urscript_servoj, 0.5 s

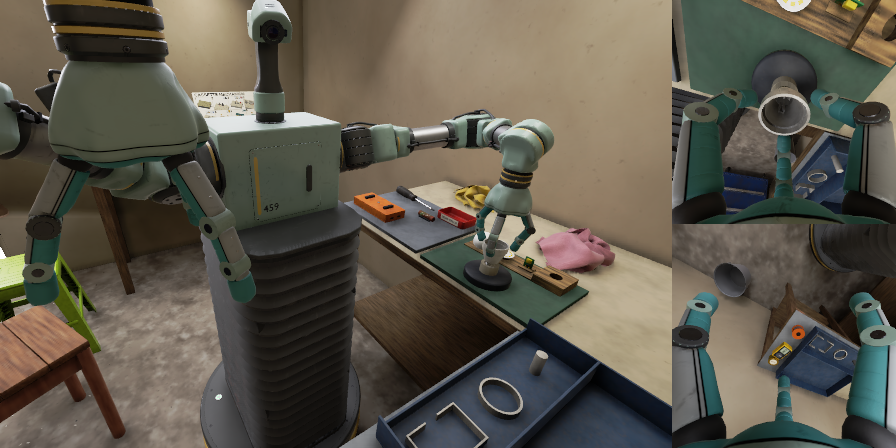R joints 129 45 -95 91 -119 146 82, 443 -275 334, 0 0 -100, 0 100 0, 142, tips 0 -82 147, 71 41 147, -71 41 147. L joints 112 77 -103 119 -120 117 51, 376 402 109, 0 0 -100, 66 75 0, 66, tips 0 41 147, 35 -21 146, -36 -20 147. Torso joints 255. Base. Camera 715 -288 489, -74 50 -46, 55 83 3
servoj([2.2571, 0.7878, -1.6582, 1.5904, -2.0789, 2.5435, 1.4326]) # right
rq_move(0) # right
set_thumb([0.000, -0.082, 0.147]) # right
set_index([0.071, 0.041, 0.147]) # right
set_middle([-0.071, 0.041, 0.147]) # right
servoj([1.9560, 1.3367, -1.7931, 2.0737, -2.1030, 2.0396, 0.8987]) # left
rq_move(136) # left
set_thumb([0.000, 0.041, 0.147]) # left
set_index([0.035, -0.021, 0.146]) # left
set_middle([-0.036, -0.020, 0.147]) # left
set_torso([0.255])
set_base([0.000, 0.000, 0.0000])

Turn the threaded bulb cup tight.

servoj([2.2562, 0.7883, -1.6578, 1.5910, -2.0790, 2.5431, 1.4335]) # right
servoj([1.8500, 1.3428, -1.6675, 2.0744, -2.1383, 2.0831, 2.2325]) # left
set_thumb([0.000, 0.042, 0.147]) # left
set_index([0.036, -0.021, 0.146]) # left
set_middle([-0.035, -0.021, 0.147]) # left
set_base([0.000, 0.000, 0.0001])
